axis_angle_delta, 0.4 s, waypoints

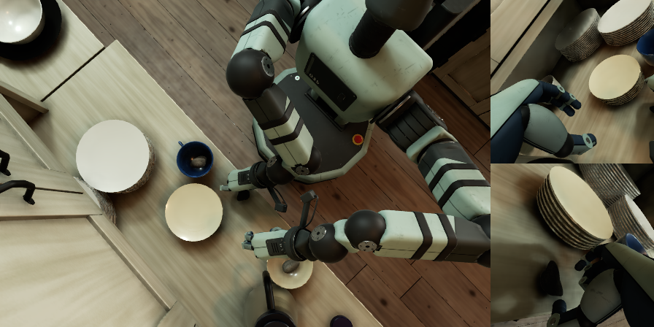R 446 33 13, 5 6 -100, 77 -64 0, 30, tips 13 10 91, 13 69 91, 5 36 62, -8 34 56. L 486 151 195, -1 -14 -99, -88 46 -6, 36, tips 12 -15 105, 20 -64 106, 5 -64 106, -8 -34 55. Camera 475 94 1048, -8 -10 -99, -73 68 -1

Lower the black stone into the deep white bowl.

right position: 0.6 1.8 -0.1; rotation: 0.65 -0.57 -0.50 9.0; gripper: 2.9; thumb: 0.0 0.1 0.0; index: 0.0 -0.3 0.0; middle: 0.0 0.0 -0.1; ring: 0.0 0.0 -0.1
left position: 0.0 0.0 0.0; gripper: 3.6; thumb: 0.0 0.0 0.0; index: 0.0 0.1 0.0; middle: 0.0 0.1 0.0; ring: 0.0 0.0 0.0
